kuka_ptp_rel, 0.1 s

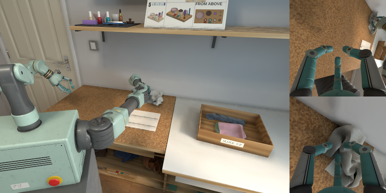R joints 88 38 -92 43 -144 73 -67, 737 -539 36, 46 -47 -76, -53 -83 19, 35, tips 0 -25 147, 22 13 146, -22 13 147. L joints 100 26 -86 71 -88 79 -44, 634 32 173, 17 -59 -79, 36 -71 61, 30, tips 0 23 147, 20 -12 147, -20 -11 147. Torso joints 223. Base. Camera -455 -295 666, 86 -16 -47, -18 -98 1

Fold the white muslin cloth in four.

R: PTP_REL {A1 -0.32, A2 -0.17, A3 0.07, A4 -0.35, A5 0.06, A6 -0.39, A7 0.13}
R: GRIP(34.4)
L: GRIP(30.6)
